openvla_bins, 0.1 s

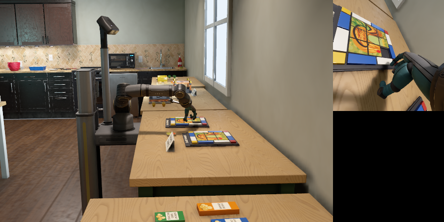R 136 59 1952, -1 98 21, 70 -14 70, 33, tips 13 7 92, 13 71 93, 5 36 62. Base. Camera 476, -1 -98 -19

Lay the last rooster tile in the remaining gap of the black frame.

123 129 122 131 152 136 107 128 128 128 128 128 128 128 128 128 128 128 128
